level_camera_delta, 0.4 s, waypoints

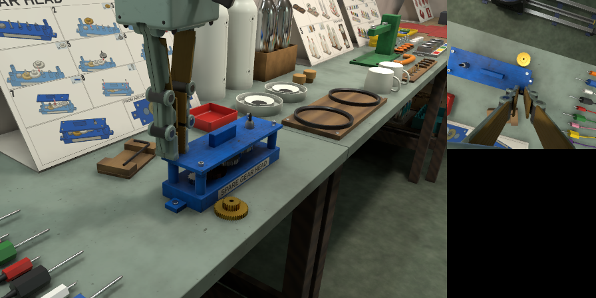R -64 239 536, 0 100 0, -46 0 -89, 15. Base. Camera 331, 2 42 91, 100 -4 0

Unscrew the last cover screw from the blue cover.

R500491500500546500500 B500500500
